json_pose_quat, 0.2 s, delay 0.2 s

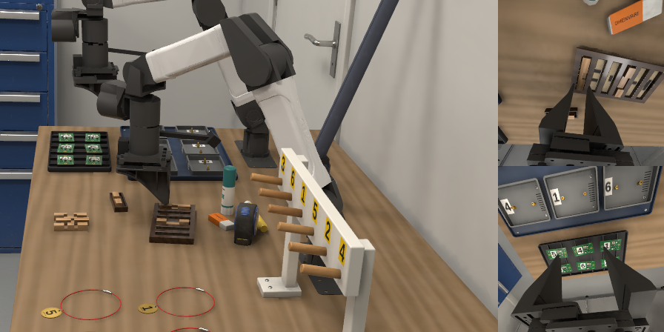R 395 -296 919, -2 3 -100, -4 100 3, 75. L 312 54 835, -1 1 -100, 15 99 1, 23. Camera 484 1549 1442, -20 -92 -33, -98 19 7
{"right": {"position": [0.395, -0.296, 0.919], "rotation": [0.012, 0.020, -1.000, -0.014], "gripper": 0.075}, "left": {"position": [0.312, 0.054, 0.835], "rotation": [0.005, -0.075, -0.997, -0.004], "gripper": 0.023}}

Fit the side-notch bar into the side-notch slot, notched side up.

{"right": {"position": [0.395, -0.296, 0.918]}, "left": {"position": [0.314, 0.052, 0.829], "rotation": [0.004, -0.075, -0.997, -0.003]}}
